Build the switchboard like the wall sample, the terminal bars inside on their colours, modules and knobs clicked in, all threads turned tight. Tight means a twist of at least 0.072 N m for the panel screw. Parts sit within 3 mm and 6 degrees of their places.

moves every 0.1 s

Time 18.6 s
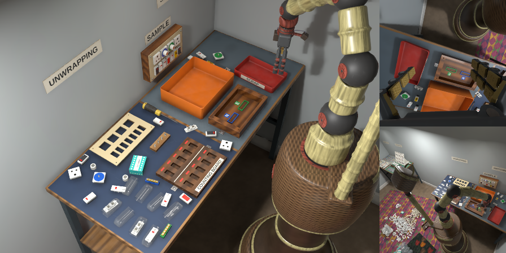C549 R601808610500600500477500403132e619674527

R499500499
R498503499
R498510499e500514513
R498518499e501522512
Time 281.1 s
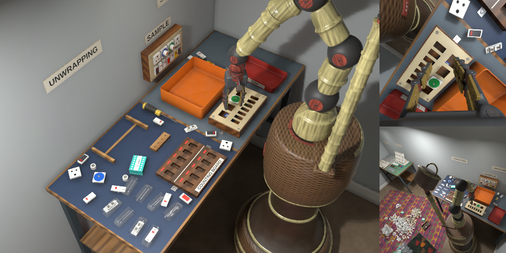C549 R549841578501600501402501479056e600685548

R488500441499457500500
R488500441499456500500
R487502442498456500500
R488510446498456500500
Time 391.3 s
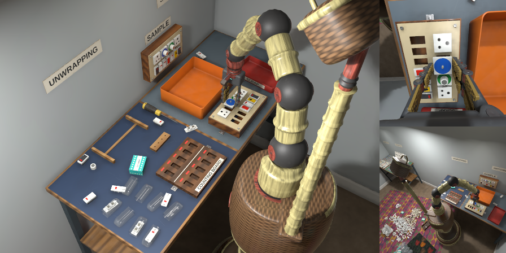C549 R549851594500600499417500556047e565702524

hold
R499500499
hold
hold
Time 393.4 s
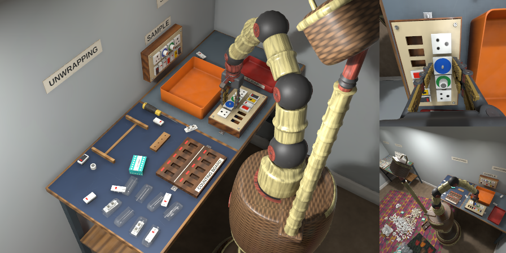C549 R548854594500600500417500556047e564704526

R499505499
R499507499
R498507499
R498507498
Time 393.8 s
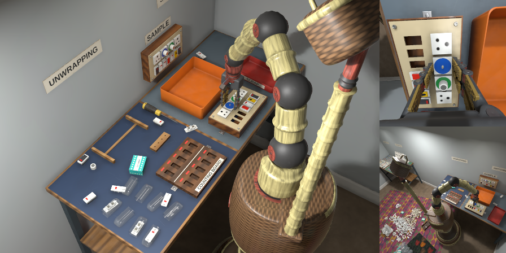C549 R548856594500600500417500556047e563705527

R499508498
R499511498
R499513498
hold
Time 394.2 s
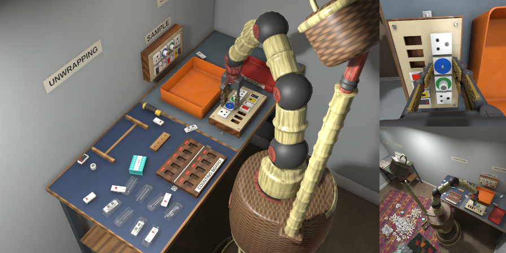C549 R549856594500600500417500556047e563706528

hold
R498506498
R498500498
R498499499
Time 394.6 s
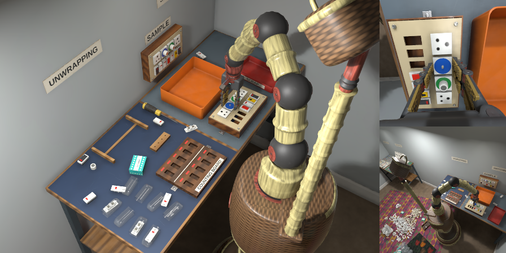C549 R548856594500600500417500556047e563706527

hold
hold
R499499498
hold
R499499498500500500500
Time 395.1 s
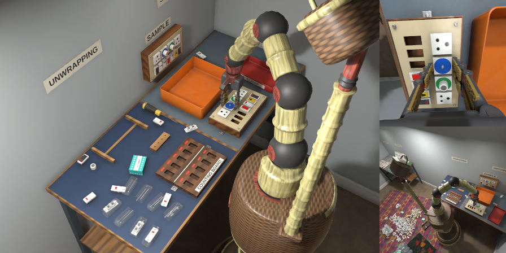C549 R549856594500600500417500556047e563705527

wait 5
R499500498500500500510
R499500498500500500509
hold
hold
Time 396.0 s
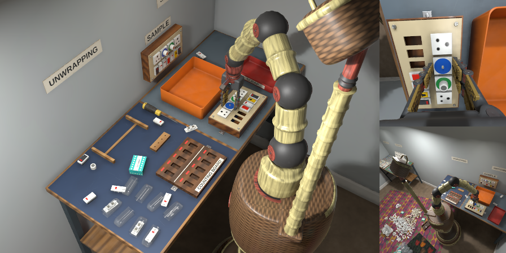C549 R549856594500600500417500556050e564705527

hold
hold
R498496500
R498480500500499499500
